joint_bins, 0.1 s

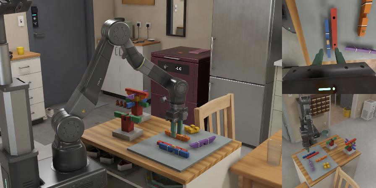R joints 13 38 88 0 54 66, 524 -171 115, 0 0 -100, 98 19 0, 36. Torso joints 460. Base. Camera -535 -1278 770, 58 76 -29, 79 -61 -1

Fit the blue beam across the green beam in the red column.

134 134 124 128 126 122 83 128 128 128 128
